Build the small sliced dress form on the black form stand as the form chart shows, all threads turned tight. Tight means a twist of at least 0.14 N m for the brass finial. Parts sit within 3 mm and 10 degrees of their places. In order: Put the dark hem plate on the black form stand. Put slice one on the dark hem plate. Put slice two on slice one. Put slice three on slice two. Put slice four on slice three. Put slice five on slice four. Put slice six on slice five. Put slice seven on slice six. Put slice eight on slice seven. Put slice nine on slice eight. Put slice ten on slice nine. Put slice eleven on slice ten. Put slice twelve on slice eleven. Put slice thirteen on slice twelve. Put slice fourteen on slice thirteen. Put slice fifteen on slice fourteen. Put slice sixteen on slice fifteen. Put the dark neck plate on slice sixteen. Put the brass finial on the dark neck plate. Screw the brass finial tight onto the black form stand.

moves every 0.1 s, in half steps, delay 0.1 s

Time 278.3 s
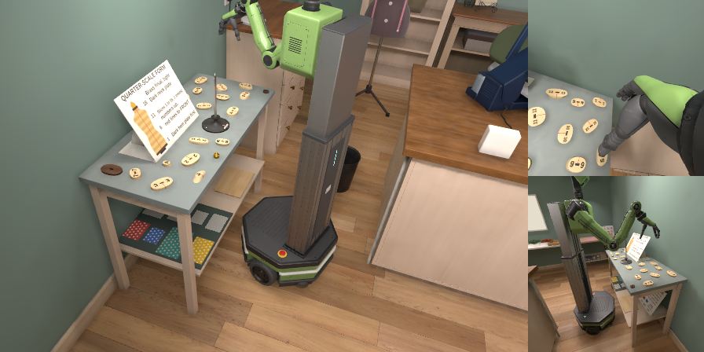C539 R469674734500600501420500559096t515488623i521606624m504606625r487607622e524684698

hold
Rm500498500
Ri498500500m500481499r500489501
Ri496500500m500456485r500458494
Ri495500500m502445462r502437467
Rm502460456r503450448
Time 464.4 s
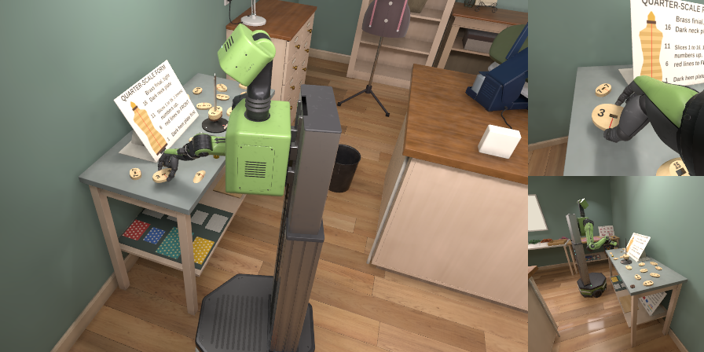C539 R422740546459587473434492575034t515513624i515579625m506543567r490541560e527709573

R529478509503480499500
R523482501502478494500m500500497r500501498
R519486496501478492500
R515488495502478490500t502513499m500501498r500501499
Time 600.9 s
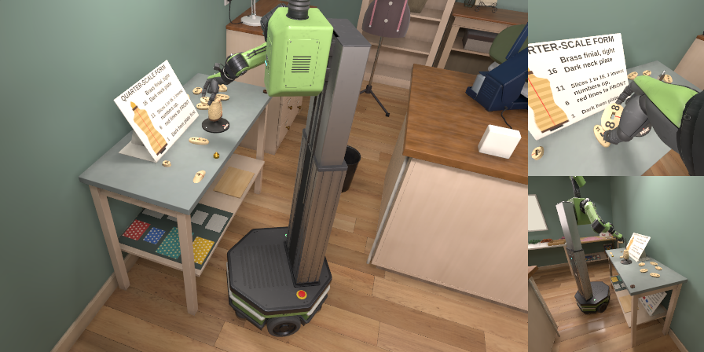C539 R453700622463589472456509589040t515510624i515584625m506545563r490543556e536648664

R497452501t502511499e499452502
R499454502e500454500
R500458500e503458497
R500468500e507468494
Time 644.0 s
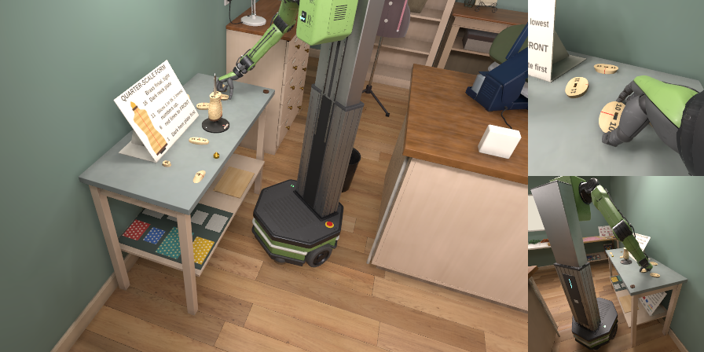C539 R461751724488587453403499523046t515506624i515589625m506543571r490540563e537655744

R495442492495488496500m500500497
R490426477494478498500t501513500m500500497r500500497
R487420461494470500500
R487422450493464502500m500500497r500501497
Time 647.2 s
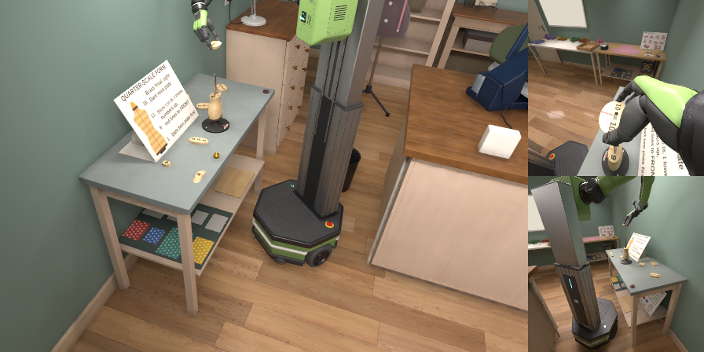C539 R458655655551584484473499404046t515506624i516589626m506545562r490543556e475569725

R498544499e500544500
R498554499e499550502
R501556498e499552502
R501552498e500550500
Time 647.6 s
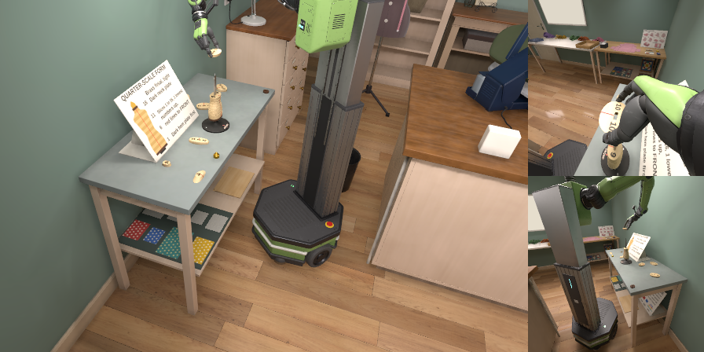C539 R458666655551584484472499404046t514506624i516589626m506545562r490543556e475579726

R499550497e500548500
R499550497e500548500
R499548497e500546500
R499544497e500546500
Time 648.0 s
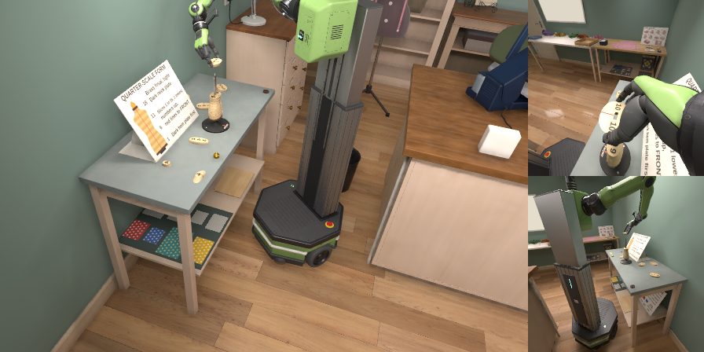C539 R458676655551585484472499404046t514506624i516589626m506545562r490543556e475589726

R499536497t502513500i500487500e502542501
R498522499e502528501
hold
hold
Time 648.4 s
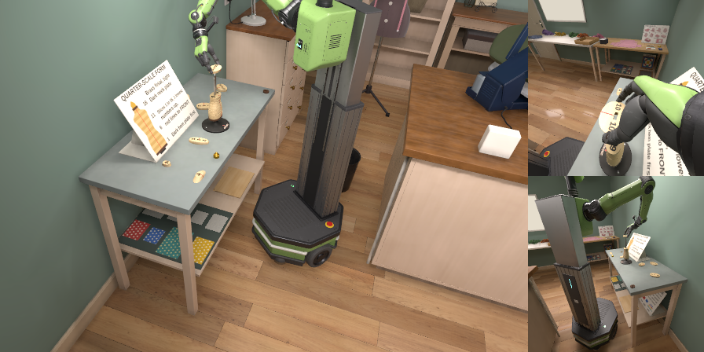C539 R458681655552584484473499404047t515506624i515589626m506545562r490543556e475595726

hold
hold
hold
R500502500500502500500
R502506501501504498500
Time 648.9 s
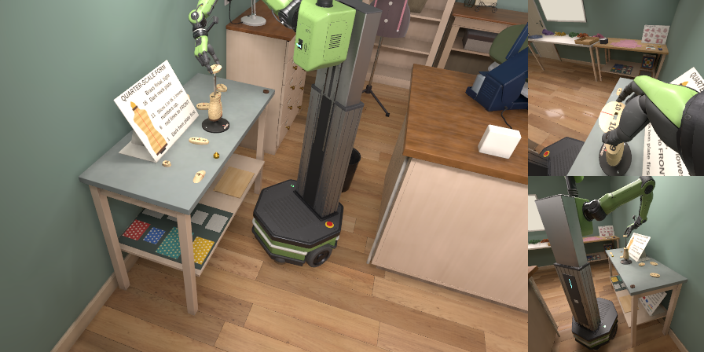C539 R458681655552584484472499404047t516506624i515589626m506545562r490543556e475595726

R504510501501504498500
R504512501501504498500
R502512501500502500500
R500512500501502503500
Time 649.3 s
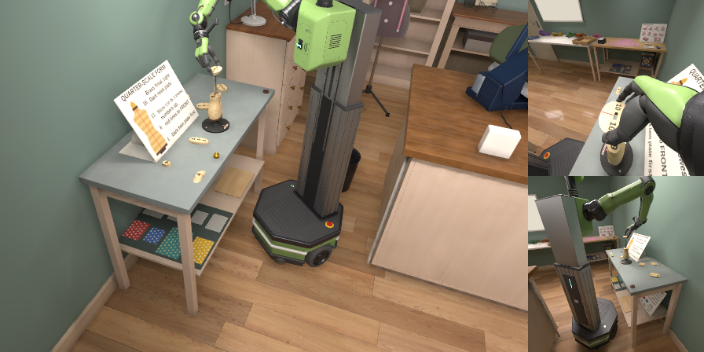C539 R459683655552584483470499405047t516506624i515589626m506545562r490543556e475597726

R501510498
R501508498501500503500
R501508498
R500508500501502503500
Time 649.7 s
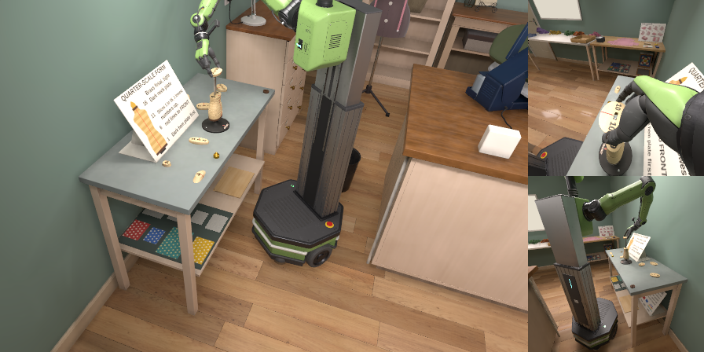C539 R458685655550585483469499405047t516506624i515589626m506545562r490543556e475597726

R502510501
R502510501500500504500
R503512499500500504500
R501510498
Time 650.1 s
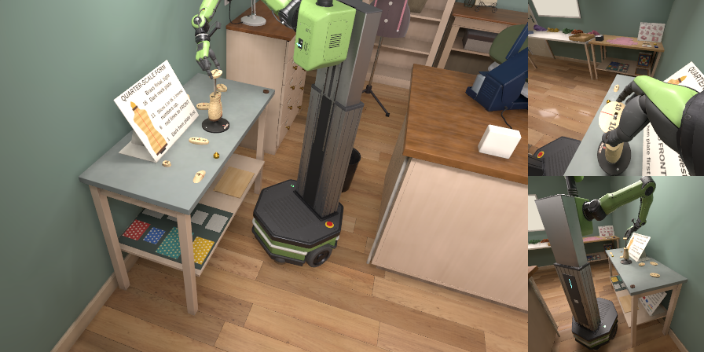C539 R459687655548586483469499405047t516506624i515589626m506545562r490543556e475598726

R501510498501502503500
R500510500
R502510501501502503500
R502508501501500503500
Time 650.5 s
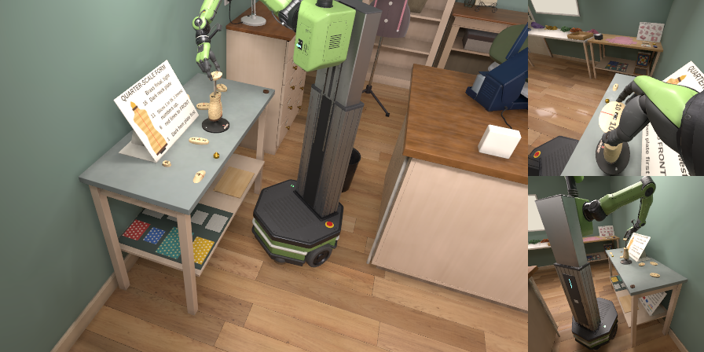C539 R459690655547587483468499405046t516506624i515589626m506545562r490543556e475599726

R501502498501500503500
R500500500
hold
hold
R500504500
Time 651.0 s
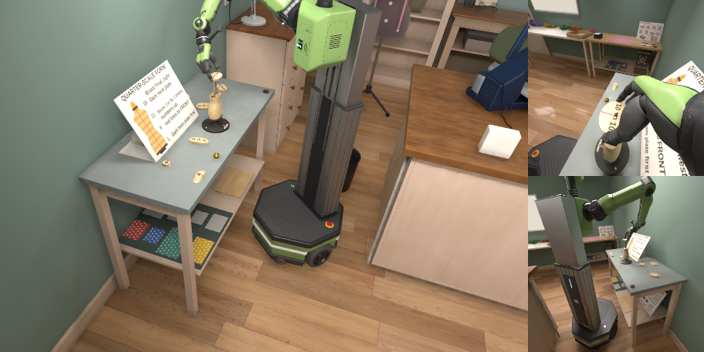C539 R459690655546587484468499405046t516506624i515589626m506545562r490543556e474599726

R501516498e500516500
R503534499e500536500
R500550500e499548502
R498558499e499550502
